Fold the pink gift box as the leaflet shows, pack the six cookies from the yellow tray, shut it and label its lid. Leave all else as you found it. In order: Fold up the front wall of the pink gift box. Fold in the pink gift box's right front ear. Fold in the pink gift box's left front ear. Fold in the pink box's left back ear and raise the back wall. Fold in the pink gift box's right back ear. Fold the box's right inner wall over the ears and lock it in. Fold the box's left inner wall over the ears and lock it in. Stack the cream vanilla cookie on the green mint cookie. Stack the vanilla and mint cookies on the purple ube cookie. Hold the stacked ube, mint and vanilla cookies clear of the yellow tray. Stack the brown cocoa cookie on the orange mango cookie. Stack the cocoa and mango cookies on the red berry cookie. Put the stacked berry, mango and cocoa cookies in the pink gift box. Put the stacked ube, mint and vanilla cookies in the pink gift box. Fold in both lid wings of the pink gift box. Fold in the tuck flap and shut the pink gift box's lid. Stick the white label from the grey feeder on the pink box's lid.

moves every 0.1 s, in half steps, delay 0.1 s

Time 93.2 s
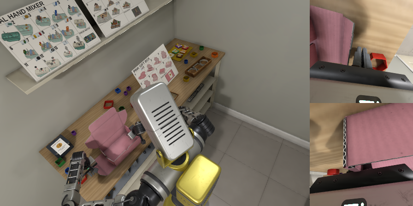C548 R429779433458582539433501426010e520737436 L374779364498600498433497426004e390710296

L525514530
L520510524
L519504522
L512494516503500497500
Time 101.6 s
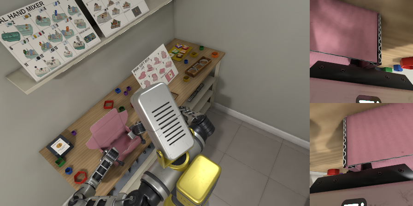C548 R429779433458582538433500426009e520737436 L392779392457582539433500426012e393718304

hold
L501518498501502502497
hold
hold
hold
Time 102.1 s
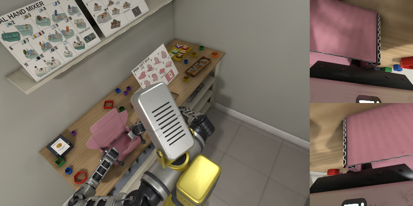C548 R429779433458582538433500426009e520737436 L392779392457582538433500425010e393718304

R500512500 L501508498501502502495
R500502500501500502515 L501498498501502502514
R500500500501500502513 L501496498501502502513
hold
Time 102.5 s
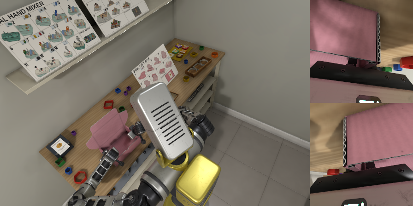C548 R429779433458582538433500426024e520738436 L392779391457582539433500426024e393718304

hold
R502498499 L500494500
R508460492 L508458494
R516420486 L514418487e487462488
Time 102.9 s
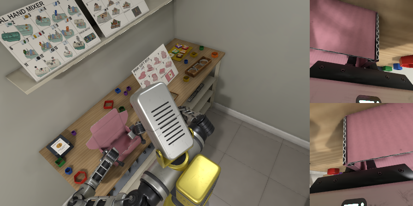C548 R430778433458582539433501426022e520737436 L392778391457581539433500426022e393718303

R517400482500494500500 L519404483500504500500e483450485
R517410482501486498504 L521414483498512499503
R513442485501476496500 L518442488496522499500
R510474488499468496504 L516472494494532498508
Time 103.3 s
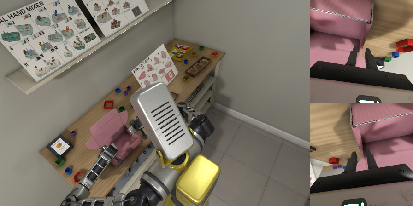C548 R433759429455582536438501421026e520732440 L396758388459581542428500430026e390709300

R507490491499464496500 L513490497494536500500
R505494491500462494504 L511494497494536500504
R505494491500462494500 L513494497494536498500
R507494491499464496504 L513494497496538499504
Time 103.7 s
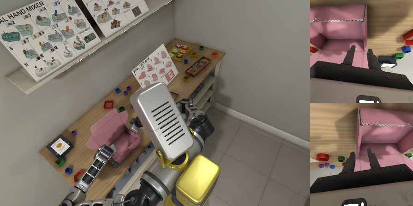C548 R435756427451584523462503408034e525728444 L399756387471583547413497451034e389705295

R507494490499464496500e519478514 L513494497496538501500
R505494489500462494504 L513496497494536500504
R505496491500462494500 L511496497494536498500
R507494491499464496505 L513494497494536498504e497482487
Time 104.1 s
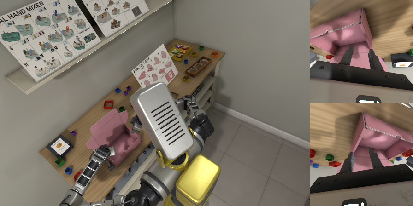C548 R436755425450586509489504401042e529724446 L402755386484585550403496477042e388702291

R507494491499464496500 L513494497494536500500e498484493
R507494491499462496504 L513494497494536500505e499488498
R505496491502462494500 L513494497496536499500e499490496
R505494489502464494504 L512494495496536499504
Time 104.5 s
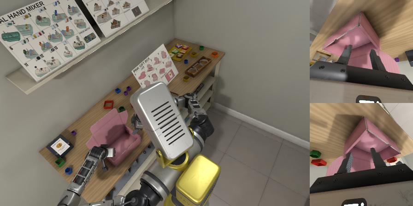C548 R437753423452588495517504401051e531721448 L405753386498587549400496504051e388699289

R507494490500464494500 L512494495494536500500
R507494491500464494504 L513494497494538500504
R507494491499462496500 L513494499494538500500
R505494489499462496504 L513494497494536498504
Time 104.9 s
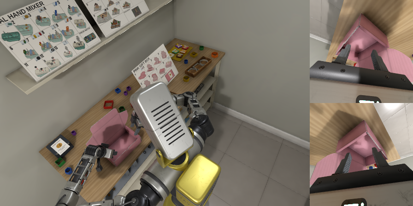C548 R439752421459590483543503410059e530718449 L408752385511589544405497531059e388698290

R507494490500464494500 L514494496494536498500
R507494491502464494505 L514494496496536501505
R505494491502462494500 L513494497496536501500
R505494491499464496504 L513494497494534500504
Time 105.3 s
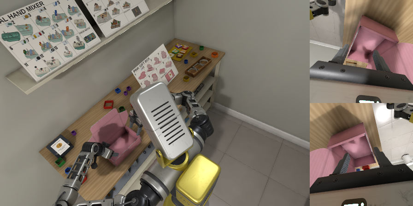C548 R440751419468591473566501425068e527717449 L410750384522591536417499555068e388697293

R504496495499478498500 L509498498496522499500
hold
L500500500
hold
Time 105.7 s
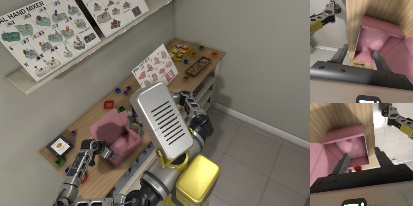C548 R441750418474591469576499434072e524716449 L412750384527591531425500566072e388697295

R500502500
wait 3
R502498501
R502498499 L501500498
hold
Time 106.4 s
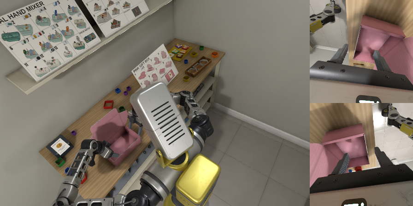C548 R441750418474591469575499434072e524716449 L412750384527591531425500566072e388697296

hold
hold
R530500475 L530500473e500490479
R561500446 L561500446
R575498434 L575500434
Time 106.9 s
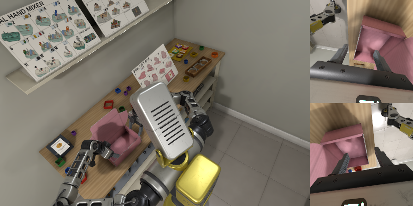C548 R443750416474591469575499434072e526716449 L414750382527591531425500566072e388697294

R567498438 L569500440
R542500462 L542502462
hold
hold
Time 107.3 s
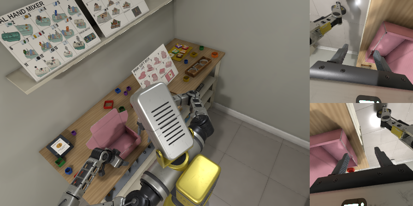C548 R456750404473591469575500434072e535717450 L427750370527591531424500565072e388696285

hold
hold
hold
B500500498
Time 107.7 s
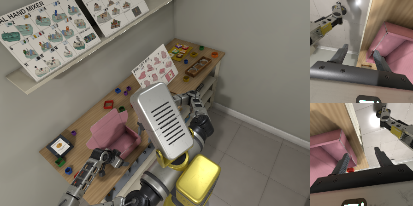C548 R457750404474591469575499434072e535717450 L427750370527591531425500566072e388696285

B500500494
B500500487
B500500479
B500500471
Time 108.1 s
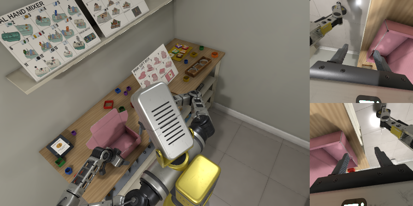C548 R458750405473591470574499432072e537717449 L428750372528591530426500568072e388696287

L502500501 B500500464
R502500501 B500500458
B500500452
L499500502 B500500446
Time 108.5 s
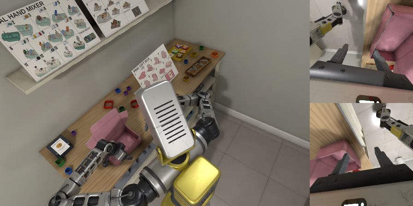C548 R467750410470591473565499424072e549717446 L434750381531591527434500575072e384696300

B500500440
B500500435
B500500431
B500500427
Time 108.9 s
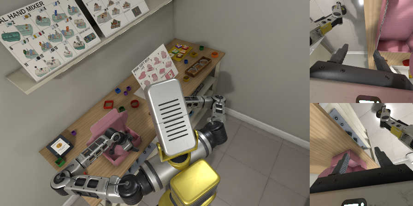C548 R483750416465591479551499414072e569717437 L445750394535591520449500586072e381696322

B500500423
R502500501 L502500501 B500500420
B500500418
B500500416
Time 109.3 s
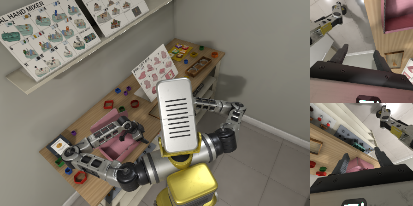C548 R504750420461591488529499404072e592717420 L461750407539591512471500596072e382696352

B500500415
B500500415
B500500415
B500500416
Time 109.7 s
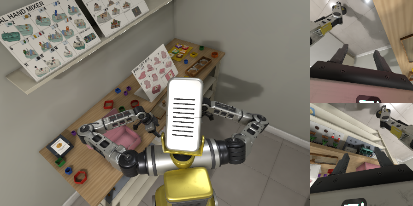C548 R527750418459591498504499400072e612717396 L482750416541591501496500600072e392696382

B500500417
B500500419
B500500422
B500500425
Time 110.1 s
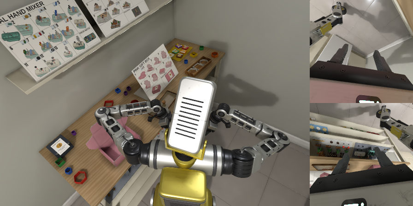C548 R548750411460591508480499402072e625717368 L504750420540591491520500598072e409696409

B500500429
B500500434
B500500439
L498500499 B500500444
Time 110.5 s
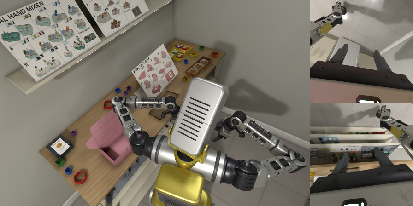C548 R564750401462591516460499408072e631717342 L523750418537591483540500592072e428696429

B500500449
R499500502 B500500456
B500500463
B500500469
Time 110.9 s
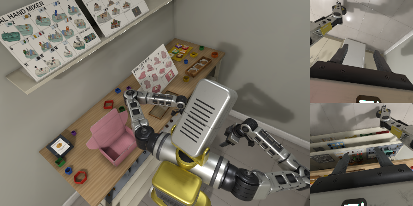C548 R573750392465591521447499415072e631717323 L535750415534591478553500585072e444696440

R498500499 B500500476
B500500484
R498500501 L498500501 B500500491
B501500497
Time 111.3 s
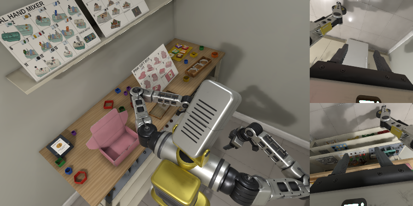C548 R577750388467591523442499419072e630717314 L541750413533591476558500581072e452696444

B504500500
B510500501
B516500500
B521500500
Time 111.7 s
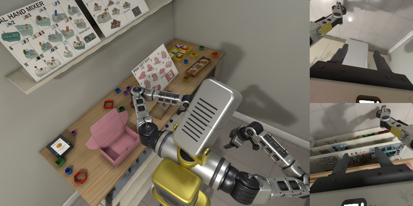C548 R578750390467591523442500419072e631717316 L542750416533591476558500581072e454696446

B527500499
B532500500
B537500500
B541500500
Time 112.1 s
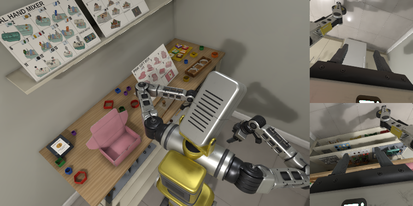C548 R586750400467591523442500419072e638717324 L549750425533591476558500581072e460696455

B546500500
B550500500
B555500500
B558500500
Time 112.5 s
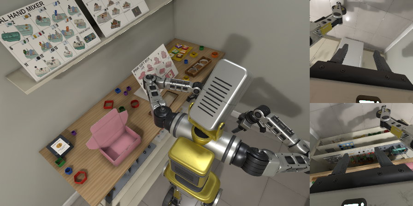C548 R597750416467591523442499419072e649717340 L561750442533591476558500581072e471696471

B562500500
B565500500
B568500500
B569500500
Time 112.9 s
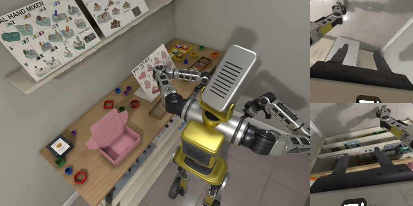C548 R613750438467591523442499419072e664717362 L577750464533591476558500581072e487696492

B571500499
B573500499
B575500500
B575500500
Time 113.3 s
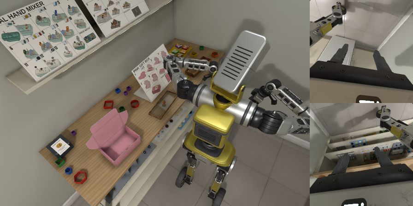C548 R631750463467591523441499419072e682717386 L595750489533591476558500581072e505696517

B575500500
B575500500
B575500500
B574500500
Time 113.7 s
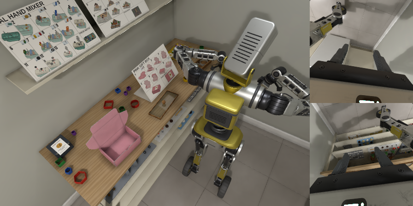C548 R650750489467591523441499419072e701717412 L614750515533591476558500581072e524696543

B573500500
B571500500
B568500500
B565500500
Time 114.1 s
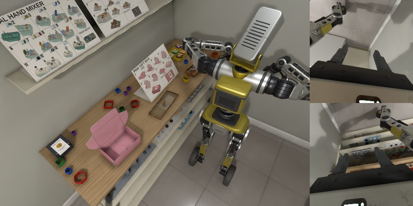C548 R669750515467591523441499419072e719717438 L632750541533591476558500581072e542696569

B563500500
B560500500
B556500500
B552500500
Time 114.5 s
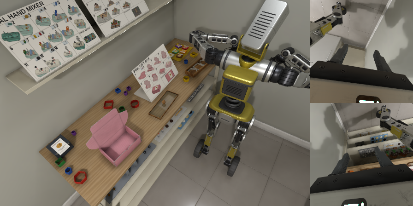C548 R684750536467591523441499419072e735717460 L648750562533591476558500581072e558696591

B548500500
B544500500
B539500500
B534500500
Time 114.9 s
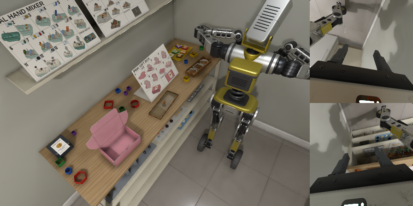C548 R696750553467591523441499419072e748717477 L660750578533591476558500581072e570696608

B528500500
B523500500
B518500500
B513500500
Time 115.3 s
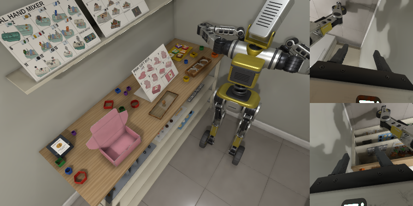C548 R703750562467591523441499419072e755717487 L667750588533591476558500581072e578696618

B507500500
hold
hold
L478498519500484500500
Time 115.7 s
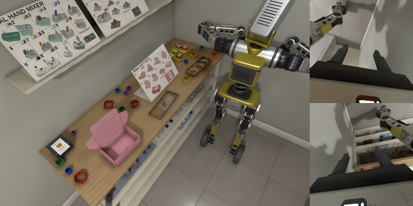C548 R704750564467591523441499419072e757717490 L668750590533591476558500581072e580696621

L458496540500468500500
L447494549500462500500
L447494549500462500500
L449496548500462500500
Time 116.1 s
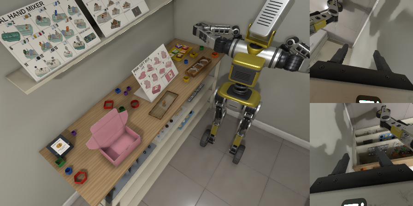C548 R704750564467591523441499419072e757717490 L659749598538591484539500592072e569696618

L447496548500462500500
L448496546500462500500
L448496546500462500500
L448498544499464502500
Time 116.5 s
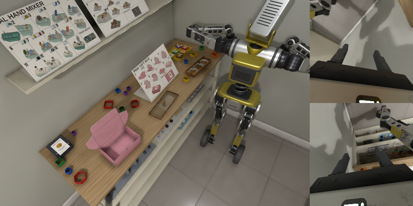C548 R704750564467591523441499419072e757717490 L648748608541591495512500599072e555694610

L448498544499462502500
L448496544502462501500
L446496543502462501500
L447496541500462500500
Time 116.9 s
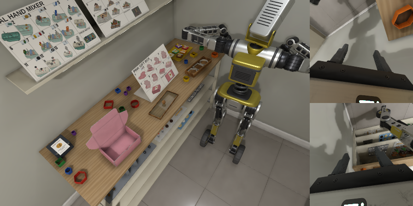C548 R704750564467591523441499419072e757717490 L637747617540591507484500599072e545693601

L447498541500462500500
L447498539500462500500
L446498539500462500497
L446498537500462500497
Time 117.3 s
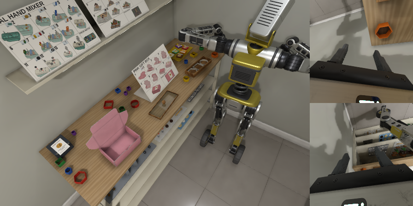C548 R704750564467591523441499419072e757717490 L625746626537591518457500590072e537691593

L446498537500464500500
L447500535499464502500e482500474
L447500533499462502500e484502477
L448500531500462500500e486502477
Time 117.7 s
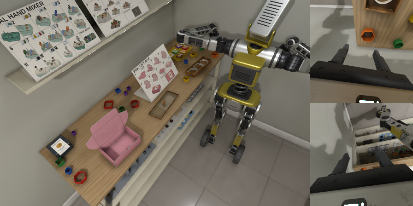C548 R704750564467591523441499419072e757717490 L614746633531591527434500575069e533690586

L446500531500462500500
L444500528500462500500
L445500526500462500500
L445502526502462501500
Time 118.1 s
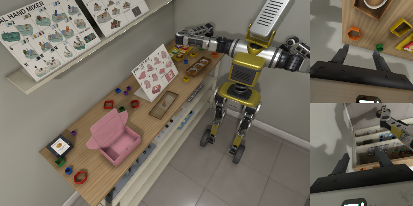C548 R704750564467591523441499419072e757717490 L602746640522591534415501553069e530690581

L447502527500462500500
L445502526500462500500
L445502524499462502500
L446504522499462502500
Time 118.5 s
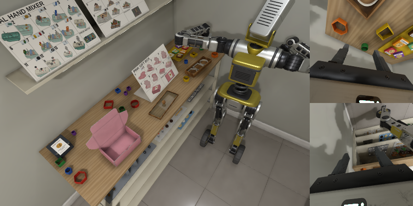C548 R704750564467591523441499419072e757717490 L590747645512591539404501527069e529689578

L446504522500462500500e496504493
L446504522500462500500e497508495
L447504520500462500500
L447506520500462500500
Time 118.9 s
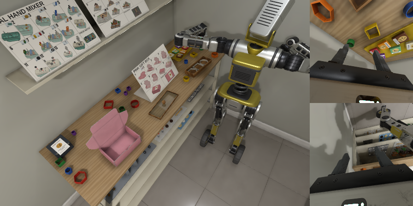C548 R704750564467591523441499419072e757717490 L578747650500591540400500499069e528690576

L445506520500462500500
L447506518500464500500
L447506518500464500500
L447508518499462502500
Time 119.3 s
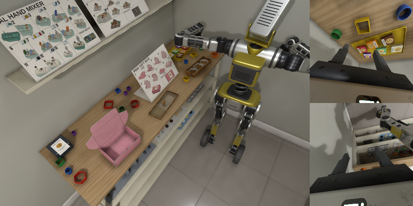C548 R704750564467591523441499419072e757717490 L567749654489592539404501471069e528690576

L446508516499462502500
L446508516500462500500
L446506516500462500500
L448506517500462500500
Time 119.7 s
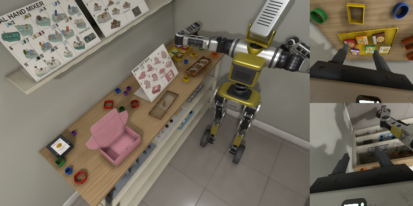C548 R704750564467591523441499419072e757717490 L555751657478592534416500445069e529689578

L448508517502462501500
L446508514502462501500
L449508513500466500500
L468504510500478500500
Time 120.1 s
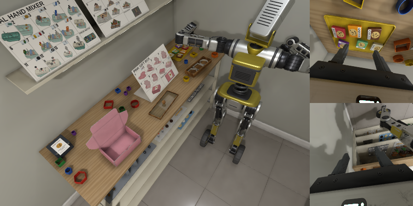C548 R704750564467591523441499419072e757717490 L544752661470591527435501424069e530689581

hold
hold
hold
hold
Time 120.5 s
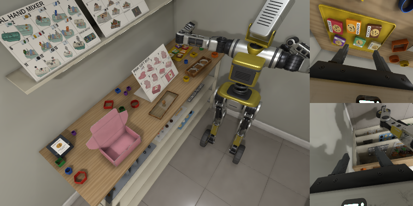C548 R704750564467591523441499419072e757717490 L541752662468591525440501420069e531690582

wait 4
L468518495500504500500
L435536488500508500500e485504473
L417542483500508500500
L421542484500510500500
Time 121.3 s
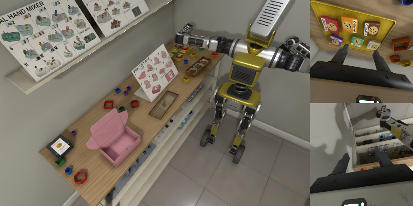C548 R704750564467591523441499419072e757717490 L534756660468591525438500422069e529690579

L422542482500510500500
L428538484500508500500
L453524489
hold
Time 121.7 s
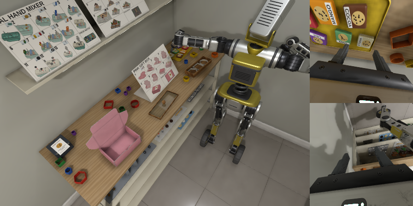C548 R704750564467591523441499419072e757717490 L518765657470592527433500426069e527689574

hold
L502498501500500500497
hold
hold
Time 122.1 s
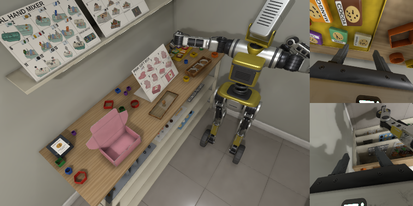C548 R704750564467591523441499419072e757717490 L516766656470591528432500427067e527689574

hold
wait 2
L500540500
L500576500
L500566500
